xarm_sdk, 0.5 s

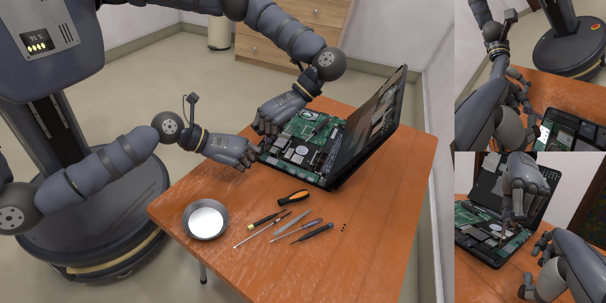R 519 149 544, 29 44 -85, 91 14 38, 17, tips 17 25 106, 17 69 107, 6 44 74, -10 40 66, -21 40 59. L 543 220 588, -4 -2 -100, 68 73 -4, 1, tips 19 -34 107, 19 -55 108, 6 -45 63, -10 -43 56, -22 -42 51. Camera 690 -290 1003, -34 65 -68, 87 49 3
right.set_servo_cartesian([519.2, 149.2, 544.3, 155.8, -21.1, 108.1])
right.set_gripper_position(150)
right.move_thumb(16.8, 24.5, 106.3)
right.move_index(17.0, 69.4, 107.4)
right.move_middle(6.4, 43.6, 74.1)
right.move_ring(-9.9, 40.2, 66.1)
right.move_little(-21.4, 39.6, 59.4)
left.set_servo_cartesian([543.4, 220.2, 588.2, -177.7, -1.1, 136.9])
left.set_gripper_position(8)
left.move_thumb(19.1, -34.2, 106.8)
left.move_index(18.6, -54.9, 108.5)
left.move_middle(6.5, -45.3, 62.9)
left.move_ring(-10.2, -43.1, 55.7)
left.move_little(-21.7, -41.6, 50.8)

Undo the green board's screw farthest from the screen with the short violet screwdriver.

right.set_servo_cartesian([519.2, 149.4, 544.1, 155.9, -21.0, 108.1])
right.set_gripper_position(154)
right.move_thumb(16.9, 24.1, 107.1)
right.move_index(16.7, 69.4, 107.4)
right.move_middle(6.4, 43.6, 73.7)
right.move_ring(-10.0, 40.4, 65.4)
right.move_little(-21.1, 39.7, 59.5)
left.set_servo_cartesian([545.2, 221.7, 584.8, -177.5, -1.2, 176.7])
left.set_gripper_position(0)
left.move_thumb(22.1, -56.4, 92.7)
left.move_index(23.8, -33.2, 90.7)
left.move_middle(6.5, -45.4, 63.0)
left.move_ring(-10.4, -43.4, 55.5)
left.move_little(-21.3, -41.7, 50.7)
